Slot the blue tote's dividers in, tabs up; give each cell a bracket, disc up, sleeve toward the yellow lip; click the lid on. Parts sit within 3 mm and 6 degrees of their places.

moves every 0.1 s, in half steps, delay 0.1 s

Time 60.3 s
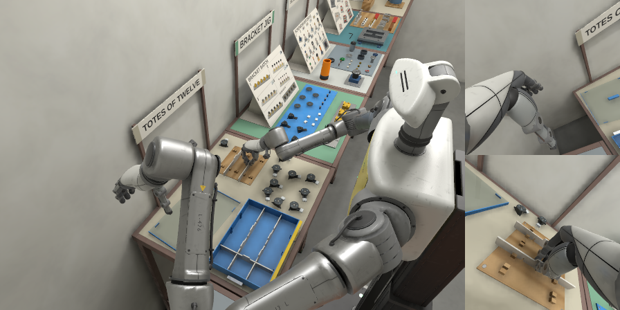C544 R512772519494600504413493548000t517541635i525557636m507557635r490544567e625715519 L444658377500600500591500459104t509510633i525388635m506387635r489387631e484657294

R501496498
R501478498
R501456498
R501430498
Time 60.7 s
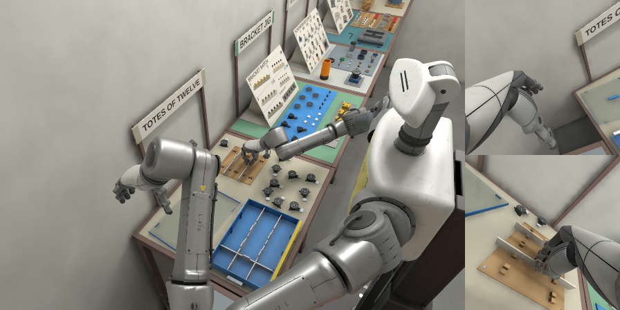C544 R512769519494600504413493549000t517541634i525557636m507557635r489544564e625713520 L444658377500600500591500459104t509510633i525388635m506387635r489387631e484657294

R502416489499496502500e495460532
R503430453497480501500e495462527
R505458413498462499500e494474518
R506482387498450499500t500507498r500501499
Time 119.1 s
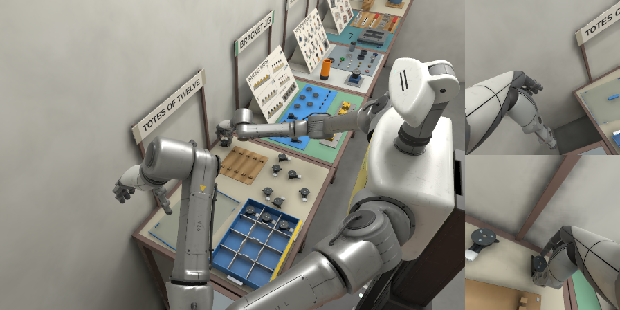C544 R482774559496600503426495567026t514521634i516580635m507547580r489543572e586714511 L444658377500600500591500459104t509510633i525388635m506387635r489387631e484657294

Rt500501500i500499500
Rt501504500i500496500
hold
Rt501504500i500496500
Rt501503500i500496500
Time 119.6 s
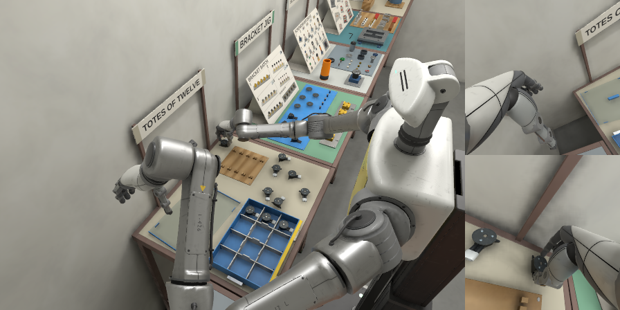C544 R482774559496600503426495567022t514524634i517577635m507547580r489543572e586714511 L444658377500600500591500459104t509510633i525388635m506387635r489387631e484657294

Rt501503500i500496500
Rt500499500i500499500
Rt500504499i500496499m500500498r500500498
Rt500504499m500500496r500500497
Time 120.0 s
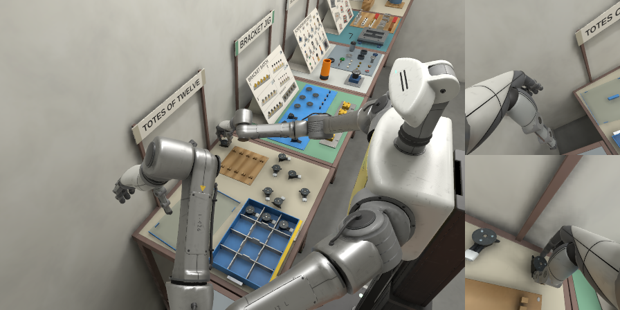C544 R482774559496600503426495567021t514524634i517576635m507547580r489543572e586714511 L444658377500600500591500459104t509510633i525388635m506387635r489387631e484657294

Rt500505499i500496499r500500497
Rt500505500m500500496r500500497
Rt500504500m500500497r500500497
Rm500500497r500500497
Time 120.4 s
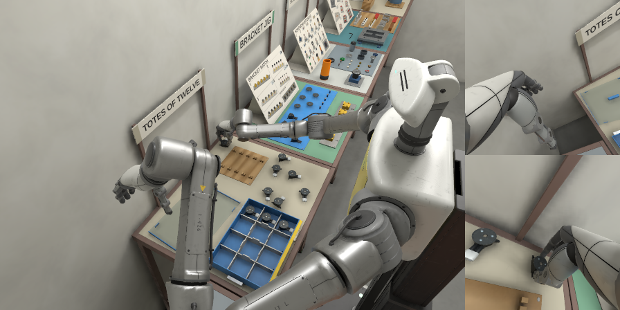C544 R482774559496600503426495567019t514525634i516575635m507547575r489544568e586714511 L444658377500600500591500459104t509510633i525388635m506387635r489387631e484657294

R503494499
R503476499t500504499m500501499r500501498
R504456498
R506434490500490500500t500505499i501495499
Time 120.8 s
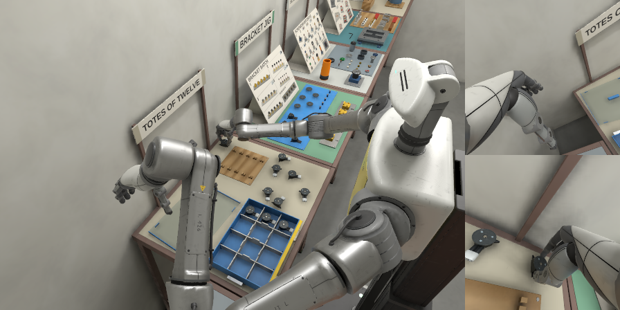C544 R482771559496600504426495567019t514525634i516575635m507547573r489544565e588713513 L444658377500600500591500459104t509510633i525388635m506387635r489387631e484657294

R512426477500478500500
R521446449498454499500
R528476426498432499500
R535496414498420499500e559466546
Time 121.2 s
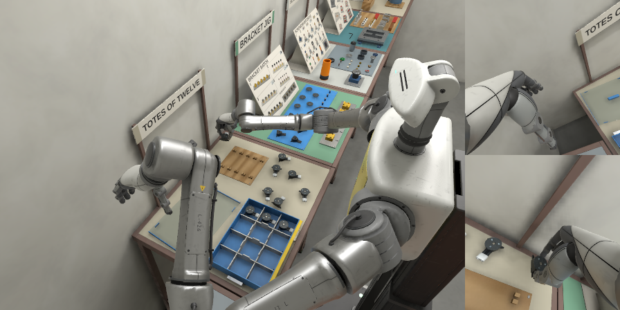C544 R485760551496600503412495548019t514525634i517575635m507548573r489545564e598710520 L444658377500600500591500459104t509510633i525388635m506387635r489387631e484657294

R536498412498420499500e547454546
R536498412498418499500
R532498412496418500500
R532498412496418500500
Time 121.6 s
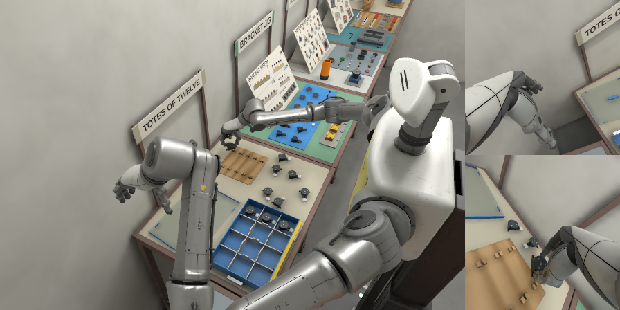C544 R492760533495600502400495492019t514525634i517575635m507548573r489545564e606700528 L444658377500600500591500459104t509510633i525388635m506387635r489387631e484657294

R533498413496420500500
R534496411497420498500
R535496409497418498500
R533496410497418498500
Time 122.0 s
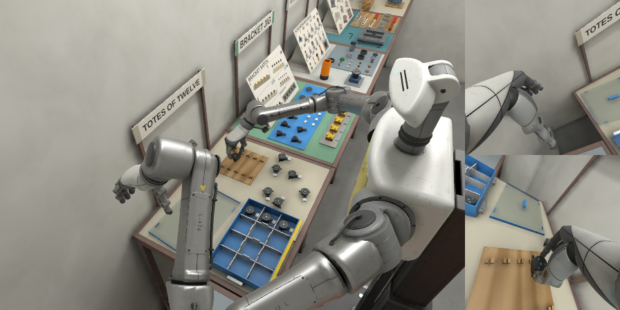C544 R498760515496600498421496439019t514525634i517575635m507548573r489545564e604694532 L444658377500600500591500459104t509510633i525388635m506387635r489387631e484657294

R533498410497418498500
R532498412498418499500
R533496410498418499500
R533498410499418497500
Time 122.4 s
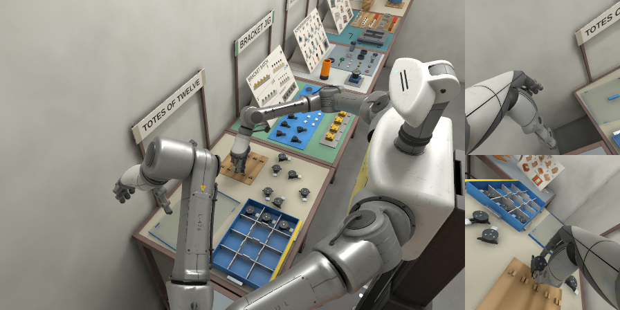C544 R505760496497600496468496405019t514525634i517575635m507548573r489545564e595694530 L444658377500600500591500459104t509510633i525388635m506387635r489387631e484657294

R531498409499418497500
R531498409499418497500
R533498410499420497500
R533498410499420497500
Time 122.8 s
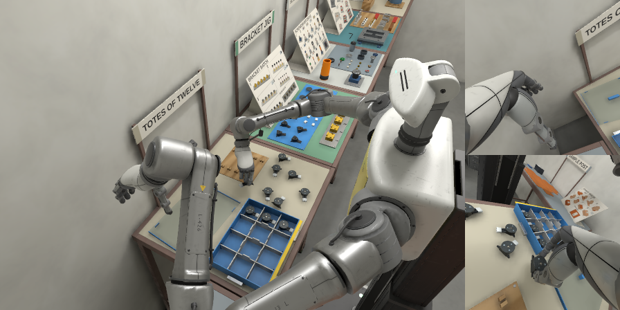C544 R511760478500600496526496403019t514525634i517575635m507548573r489545564e582695524 L444658377500600500591500459104t509510633i525388635m506387635r489387631e484657294

R533498410499418497500
R533496410499418497500
R534498408501418498500
R533498410501420498500e418494442
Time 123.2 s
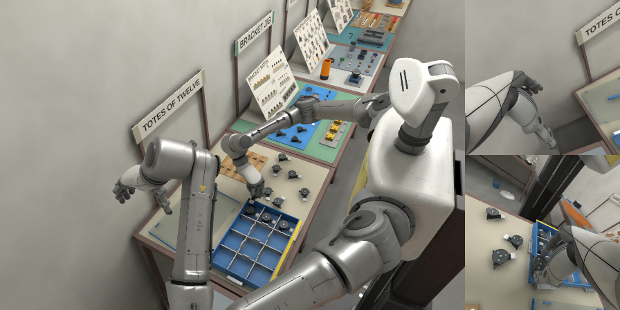C544 R518760459503600497575495434019t514525634i517575635m507548573r489545564e568697514 L444658377500600500591500459104t509510633i525388635m506387635r489387631e484657294

R534498408501418498500e407472440
R533498410501418498500e401452436
R533498410500420500500e398444425
R534498411500422500500e400440413
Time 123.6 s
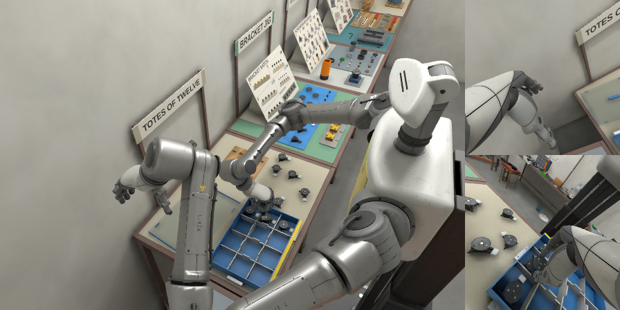C544 R525760440505600500599495487019t514525634i517575635m507548573r489545564e548689501 L444658377500600500591500459104t509510633i525388635m506387635r489387631e484657294

R535496414499422497500e412452401
R534496420499426497500e423456394
R531498428500434500500e443472401
R522502448500452500500e467490427
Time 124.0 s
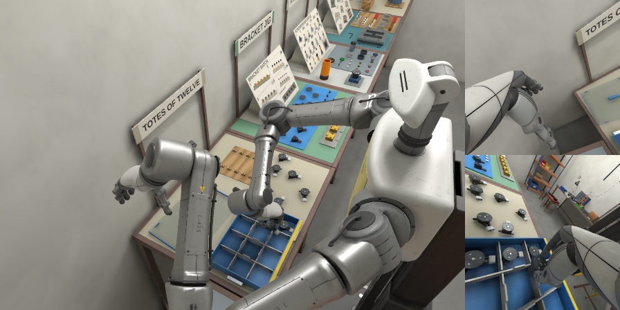C544 R531760423505600502591495541019t514525634i517575635m507548573r489545564e532680480 L444658377500600500591500459104t509510633i525388635m506387635r489387631e484657294

R514506469500470500500
R508506486498486499500
hold
hold
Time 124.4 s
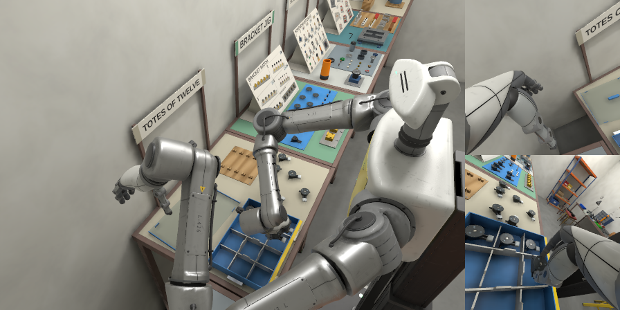C544 R533761416505600503581494558019t514525634i517575635m507548573r489545564e530681474 L444658377500600500591500459104t509510633i525388635m506387635r489387631e484657295

hold
hold
hold
hold
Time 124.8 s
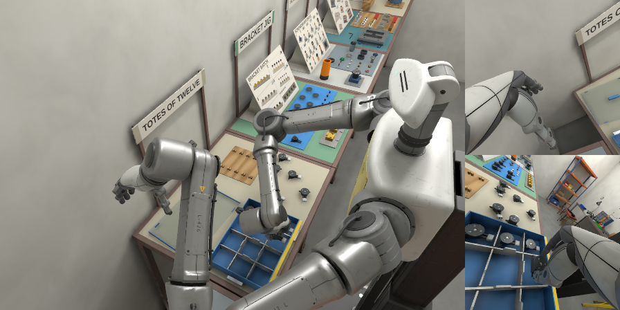C544 R533761416505600503581494558019t514525634i517575635m507548573r489545564e530681474 L444658377500600500591500459104t509510633i525388635m506387635r489387631e484657294

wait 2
R503498502
R502498504t499505499i500496500
Rt499505499
Rt499505499
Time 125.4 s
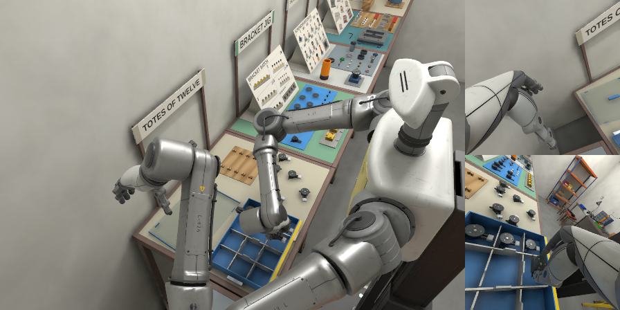C544 R533761417505600503581494558019t515526634i516575636m507548573r489545564e530681475 L444658377500600500591500459104t509510633i525388635m506387635r489387631e484657294

Rt500505499
Rt500505499
R503502502499498502500t500505499
R507506504497494501500t500504499i501495499
R506512506498494499500t499504499
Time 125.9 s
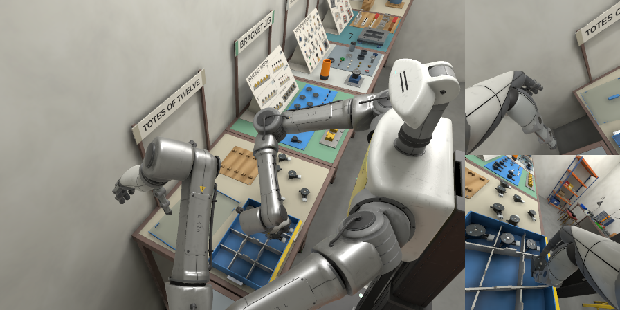C544 R534762417504600502580495560019t515526634i516575636m507548573r489545564e531681475 L444658377500600500591500459104t509510633i525388635m506387635r489387631e484657294

R504516505t499504499
R503522502t499505499
R503530499t499505499
R503534499499500502500t499505499
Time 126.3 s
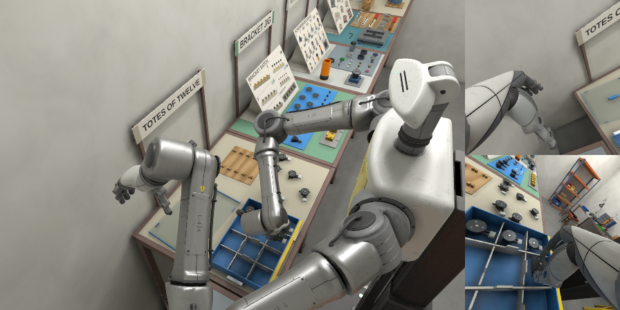C544 R534767417505600502579495561019t514526634i517575636m507548573r489545564e531684474 L444658377500600500591500459104t509510633i525388635m506387635r489387631e484657294

R503530499t499505499
R502524501t499505499
R502516501t499505499
R503510502t499505499
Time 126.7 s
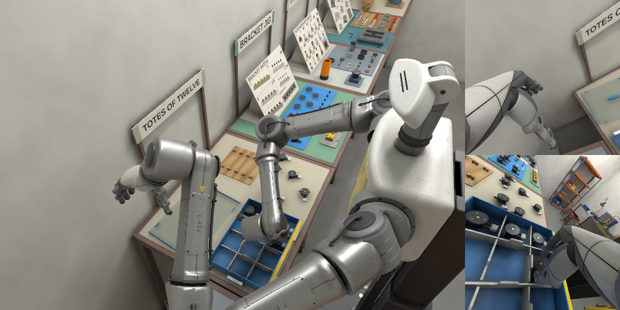C544 R534772417505600502579495561019t514526634i517575636m507548573r489545564e533687473 L444658377500600500591500459104t509510633i525388635m506387635r489387631e484657294

R503506502t499505499
Rt500502500i500498500
R502500501t500501500i500501500
Rt500499500
Ri500501500
Rt500499500i500501500
Rt500498500
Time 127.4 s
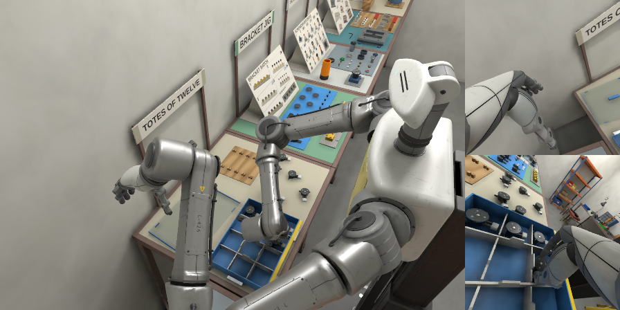C544 R534773417505600502579495561023t514523634i517577636m507548573r489545564e533688473 L444658377500600500591500459104t509510633i525388635m506387635r489387631e484657295

Rt499497500i500503500
Ri500504500m500500502r500500502
Rm500499504r500499504
Rm500499505r500499505
hold
Rt500498500
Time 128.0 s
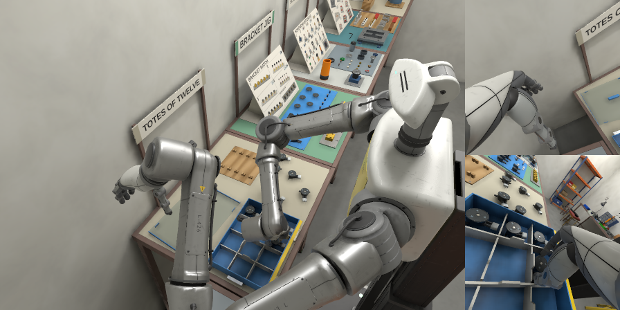C544 R534773417505600502579495561025t514522634i517580636m507547578r489543569e533688473 L444658377500600500591500459104t509510633i525388635m506387635r489387631e484657294

hold
hold
R502480501i500502500
R504458505500502500500t499496501i499503500
R508442521498512499500i499503500m500500501r500500501
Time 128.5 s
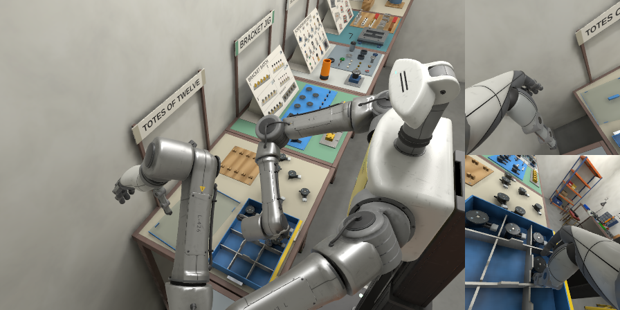C544 R534769418504600502580495560028t514520634i516582636m507547578r489543570e532685474 L444658377500600500591500459104t509510633i525388635m506387635r489387631e484657294

R515442541497526498500t500499500i500501500
R526462578495546497500m499500501r500500501
R534486607493564496500r500500501
R541498622491574495500m500500501e600486657
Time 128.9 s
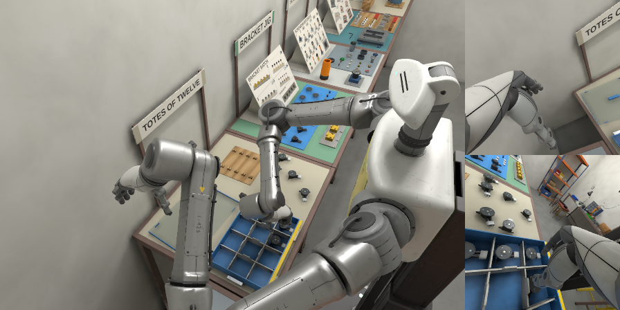C544 R538761432505600497594496534030t513519634i516583636m506547579r489543571e540681496 L444658377500600500591500459104t509510633i525388635m506387635r489387631e484657295

R543500623490576497500e617478651
R542500621489576498500
R542500621490576501500
R542498621490574501500
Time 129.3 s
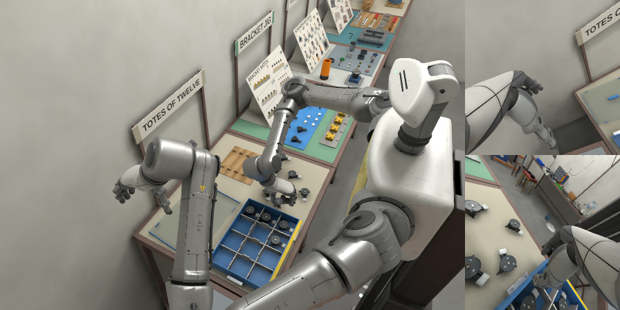C544 R546761457501599487598496479030t513519634i516583636m507547580r489543571e568676526 L444658377500600500591500459104t509510633i525388635m506387635r489387631e484657294

R542498621490574501500
R542500621491574504500
R543502619492574505500e651446550
R543500616493574508500e638440533
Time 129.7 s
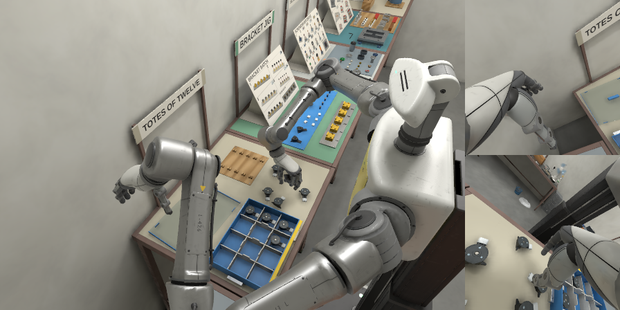C544 R555761481491598483573495432030t513519634i516583636m507547580r489543571e601666541 L444658377500600500591500459104t509510633i525388635m506387635r489387631e484657294

R540502612495572509500
R535518593496560507500
R529536573497546505500
R514542539498526503500
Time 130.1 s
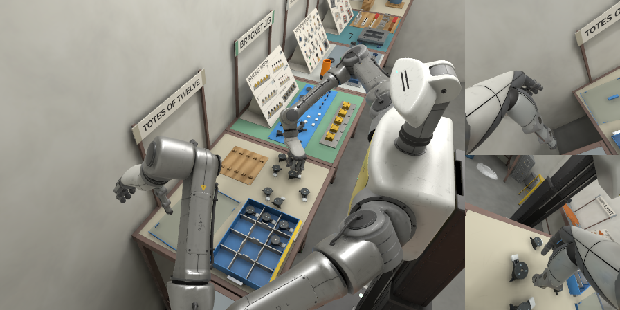C544 R561765502479597486537495407030t513519634i516583636m507547580r489543571e622659543 L445658377500600500591500459104t509510633i525388635m506387635r489387631e484657294

R506538513
R501522498
hold
R502498497502500501500
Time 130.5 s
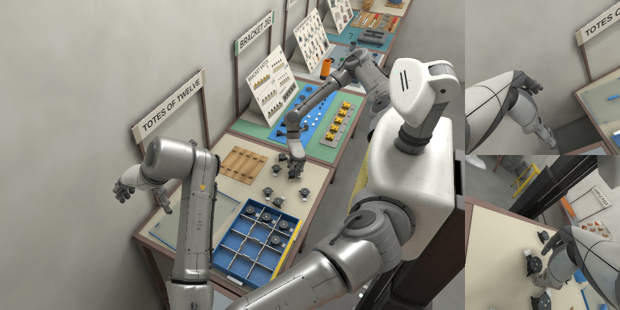C544 R562770504478597487533495406030t513519634i516583636m507547580r489543571e623662543 L444658378500600500591500459104t509510633i525388635m506387635r489387631e484657294

hold
hold
hold
hold
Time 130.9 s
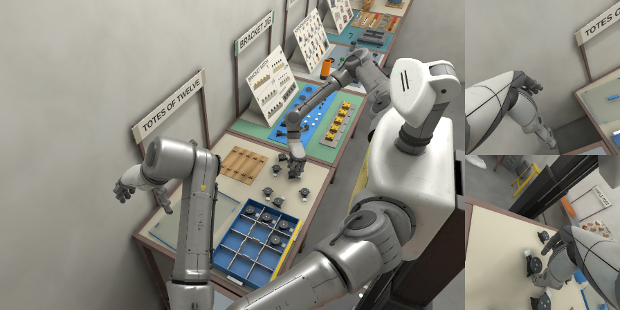C544 R562770504478597487533495406030t513519634i516583636m507547580r489543571e623662543 L444658377500600500591500459104t509510633i525388635m506387635r489387631e484657294

hold
hold
R500498496
hold
hold
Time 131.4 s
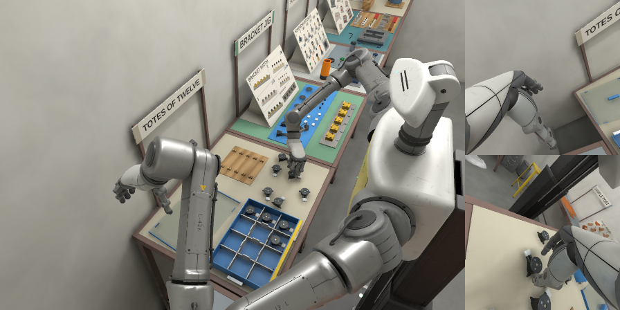C544 R562770503478597487533495406030t513519634i516583636m507547580r489543571e623662543 L444658377500600500591500459104t509510633i525388635m506387635r489387631e484657294

hold
R501506498500502500500i500499500
R502514497501504498500t500505499i500494499m500500498r500500499
R502516497t500501500i500498500m500501500r500500501
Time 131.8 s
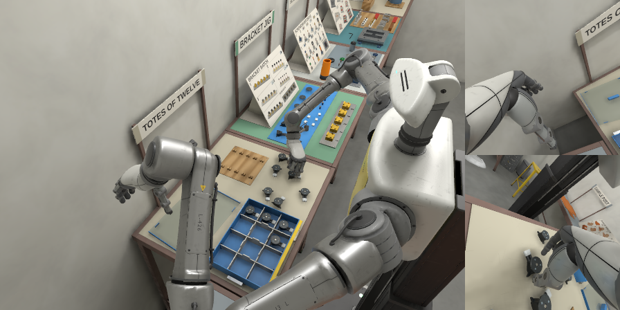C544 R562772503478597488532495405028t514520634i516581635m507547580r489543571e623663543 L444658377500600500591500459104t509510633i525388635m506387635r489387631e484657294

R501514498t500502500i500498500r499500500
R501508498t500499500i500502500m500500501r500500501
Ri500501500
hold
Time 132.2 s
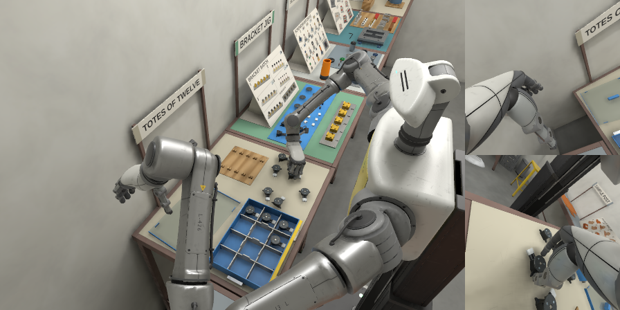C544 R562774503478597488531495405027t514521634i516581635m507547580r489543572e622665542 L444658377500600500591500459104t509510633i525388635m506387635r489387631e484657294

Rt500501500i500499500
Rt501504501i500495500
hold
Rt501504500i500496500
Rt501505500i500499500
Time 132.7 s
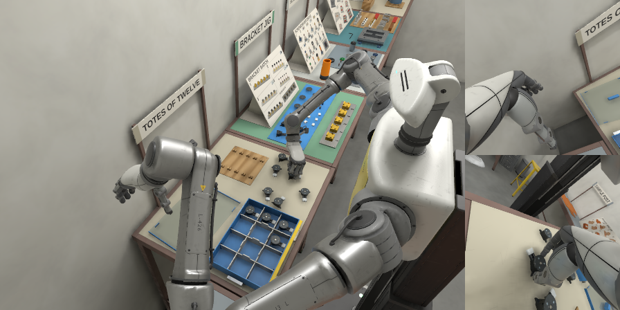C544 R562774503478597488531495405022t514524634i516577635m507547580r489543572e622665542 L444658377500600500591500459104t509510633i525388635m506387635r489387631e484657294

Rt500504499i500496499m500500499r500500499
Rt500503499i500495499m500500497r500500497
Rt500503499i500494499m500500496
Rt500504499r500500497
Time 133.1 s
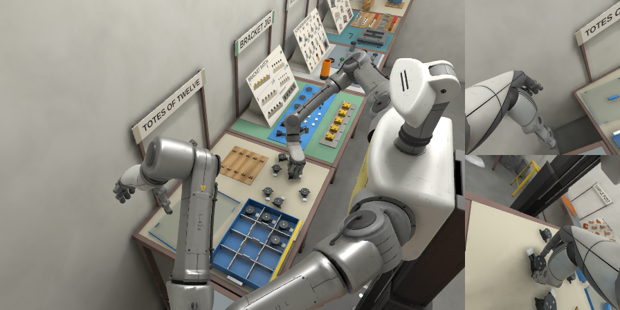C544 R562774503478597488531495405020t514525634i516576635m507547577r489544569e622665542 L444658377500600500591500459104t509510633i525388635m506387635r489387631e484657294

Ri500496500m500500497r500500497
hold
R501494498t500505499r500501498
R503476499
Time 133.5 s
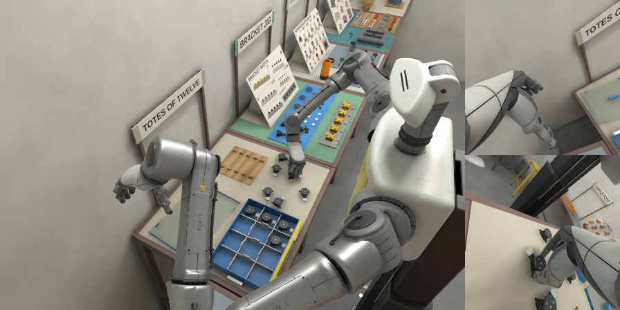C544 R561774503478597488531495405020t514525634i516576636m507547574r489544566e622665542 L444658377500600500591500459104t509510633i525388635m506387635r489387631e484657294

R502456497e502470504
R495434485t500504500e504458505
R483426466499502502500e502462504
R464450432500506500500e482486503
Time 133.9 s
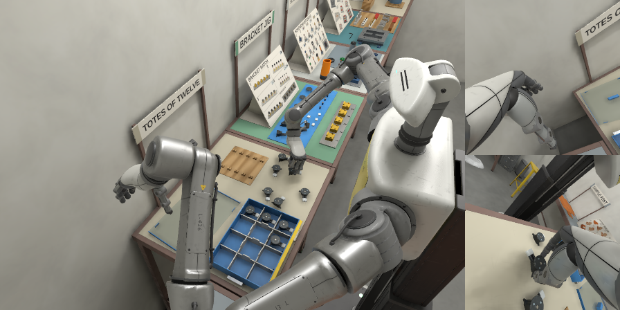C544 R560762500478597488531496405020t514525634i516576636m507547574r489545566e624657543 L444658377500600500591500459104t509510633i525388635m506387635r489387631e484657294

R447482401500510500500e453520500
R436496385500512500500t500504499i501496499e435540496
R437498383499512502500t499505499m500500499e430542493
R438498382499510502500t499505499i501495499r500500499
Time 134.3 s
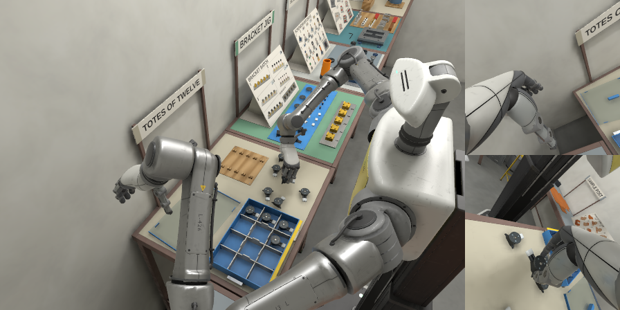C544 R547760479478597491523496403020t514525634i516576635m507547574r489545566e612662543 L444658377500600500591500459104t509510633i525388635m506387635r489387631e484657294

R438498382499510502500t499505499
R438498382499512502500t499505499
R438498382498512503500t499505499
R438498382498512503500t499505499
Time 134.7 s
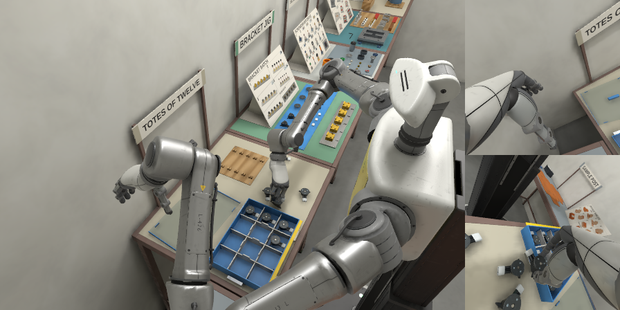C544 R534760454477597492516496401020t514525634i517575635m507547573r489545565e596675538 L444658377500600500591500459104t509510633i525388635m506387635r489387631e484657294

R438500384499512502500t499505499
R442500391499510502500t499505499
R448500404499510502500t499505499
R462502426501508503500t499505499
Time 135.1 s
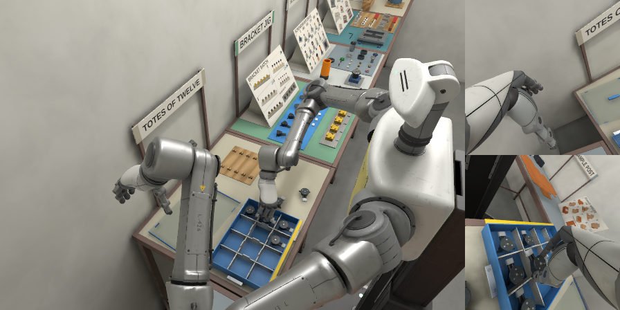C544 R520760430477597494507495400020t514525634i517575635m507547573r489545565e580690527 L444658377500600500591500459104t509510633i525388635m506387635r489387631e484657294

R477508456t499505499
R491506480498502503500t499505499
Rt499505499
Rt499505499
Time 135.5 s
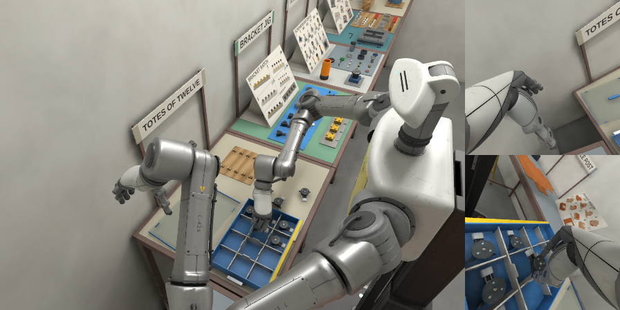C544 R518761426476597494506495400020t514525634i517575635m507547573r489545565e577694522 L444658377500600500591500459104t509510633i525388635m506387635r489387631e484657294

Rt499505499
Rt499505499
Rt499505499
Rt499505499
Rt499505499
R503498499t499505499
Rt499505499
Rt499505499
Rt499505499
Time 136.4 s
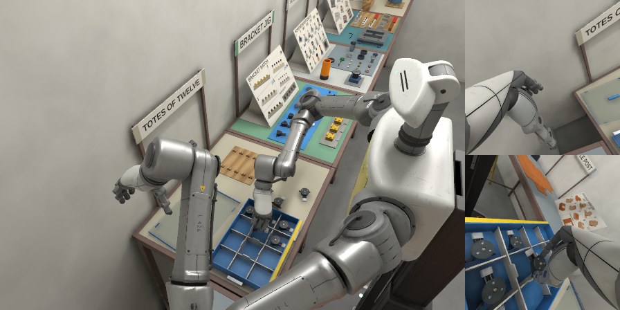C544 R518761426476597494506495400020t514525634i517575635m507547573r489545565e577695522 L444658377500600500591500459104t509510633i525388635m506387635r489387631e484657294

R503500502t499505499
Rt499505499
Rt499505499
Rt499505499
Rt499505499
Rt499505499
R502500501500504500500t499505499
R502504501499514497500t499505499
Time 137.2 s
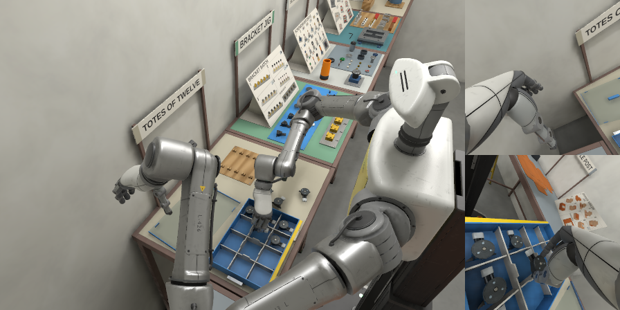C544 R518761426476597494505495400020t514525634i517575635m507547573r489545565e578695522 L444658377500600500591500459104t509510633i525388635m506387635r489387631e484657294

R503510499498514496500t499505499
R503516499498508499500t499505499
R502522501t499505499
R503532499t499505499
